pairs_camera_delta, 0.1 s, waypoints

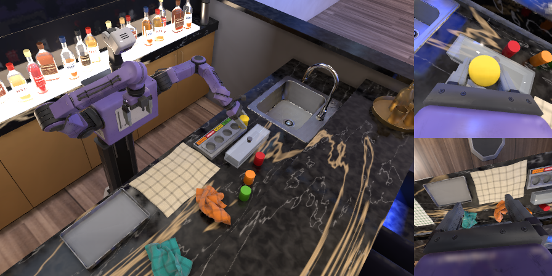R -275 -90 1180, -8 67 73, 66 -52 55, 94. L 212 -85 1624, 64 69 34, -36 66 -66, 55. Base. Camera 1261, 8 -68 -73

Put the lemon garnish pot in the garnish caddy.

R: position x=-1 y=+0 z=+0 rotation rx=-0.1 ry=+0.1 rz=+0.0 | L: position x=-57 y=+7 z=+31 rotation rx=+0.4 ry=-0.3 rz=+0.4 grip=-6 | base forward=+0 left=+0 turn_left=+0.0
